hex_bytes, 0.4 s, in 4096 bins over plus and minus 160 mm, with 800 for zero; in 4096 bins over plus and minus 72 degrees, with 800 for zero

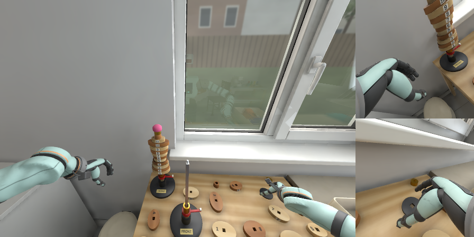R 442 582 381, -27 86 44, 86 1 51, 51, tips 13 -4 104, 13 83 105, 5 36 62. L -279 404 313, 21 98 -1, -4 0 -100, 34, tips 13 -16 104, 18 -63 105, 4 -63 105. Base. Head 3 18. Camera 628, 0 43 90, 100 1 0

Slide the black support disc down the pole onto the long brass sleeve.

7AC8AE7F47E28038255E1800800800800800800800800800804800800800800800943800800800800800800800800800800800800800800
